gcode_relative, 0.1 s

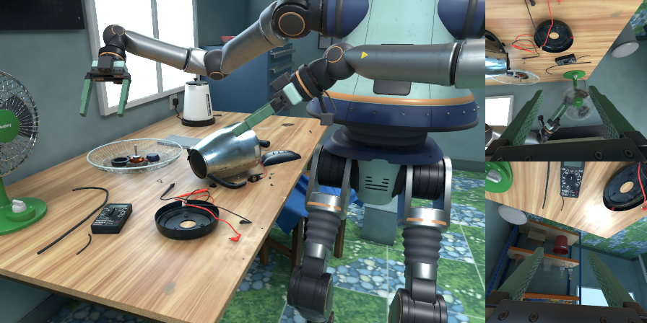R 267 -653 295, 65 22 -73, -33 94 -1, 80. L 267 -283 293, 5 -81 -59, 100 6 -1, 80. Camera 983 -30 489, -88 -32 -34, -34 94 0

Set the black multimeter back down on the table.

T1 G91 G1 X0.0 Y0.0 Z8.5
T2 G91 G1 X0.0 Y-0.1 Z8.4
